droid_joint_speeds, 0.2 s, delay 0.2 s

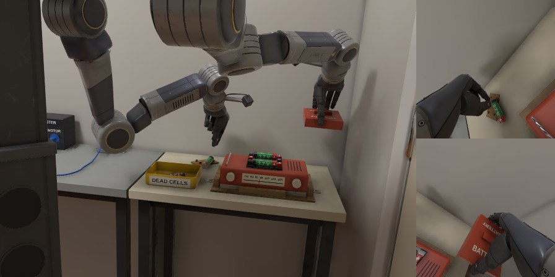R joints -33 79 73 39 -38 -64 -53, 707 22 192, 7 6 -100, 75 66 9, 96, tips 15 -12 123, 21 112 120, 4 111 124, -12 111 120, -28 103 103. L joints 21 26 -33 91 -17 -90 37, 532 266 80, -9 14 -99, -85 -53 1, 0, tips 15 -42 124, 17 -55 126, 6 -44 74, -10 -40 66, -21 -39 59. Torso joints 614. Base. Camera -233 -623 395, 62 75 -25, 78 -63 5

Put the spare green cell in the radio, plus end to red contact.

[0.00, 0.00, 0.00, 0.00, 0.00, 0.00, 0.00, 0.03, 0.000, 0.000, 0.000, 0.000, 0.000, 0.000, 0.000, 0.000, 0.000, 0.000, 0.000, 0.000, 0.000, 0.000, 0.000, -0.22, 0.02, 0.10, -0.15, -0.33, -0.23, 0.87, 0.85, 0.002, 0.020, 0.000, 0.000, -0.020, -0.001, 0.000, 0.000, 0.000, 0.000, 0.000, 0.000, 0.000, 0.000, 0.000, 0.000, 0.000, 0.000, 0.00]
